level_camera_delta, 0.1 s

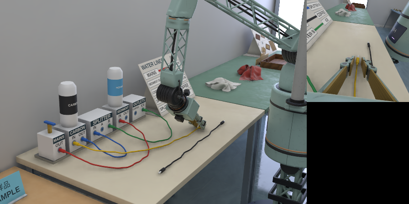R 235 719 1786, 46 64 61, 80 0 -60, 29. Camera 748, 1 32 95, 100 -2 0

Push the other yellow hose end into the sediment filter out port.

R500500500500500500471
